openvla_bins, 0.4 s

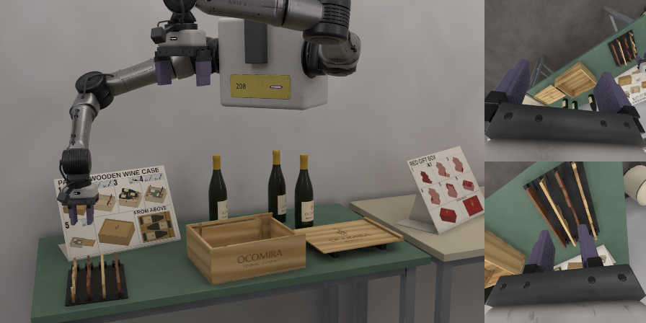R -468 169 1684, 3 98 21, -100 3 -1, 36. L -127 -176 1237, 2 98 21, -85 -9 52, 94. Base. Camera 748, -2 -98 -21

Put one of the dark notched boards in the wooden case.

126 195 155 128 99 121 97 128 128 128 128 128 128 255 128 128 128
